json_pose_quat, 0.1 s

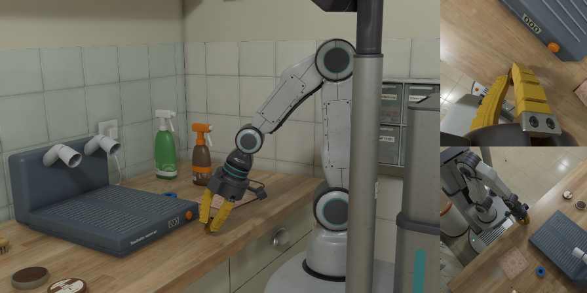R 336 128 30, 38 17 -91, 78 -59 21, 14. Camera -348 1066 492, 56 -80 -22, -82 -56 -2
{"arm": {"position": [0.336, 0.128, 0.030], "rotation": [0.011, 0.867, 0.451, 0.213], "gripper": 0.014}}

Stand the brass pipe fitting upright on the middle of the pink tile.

{"arm": {"position": [0.339, 0.121, 0.062], "rotation": [0.017, 0.863, 0.434, 0.259], "gripper": 0.004}}
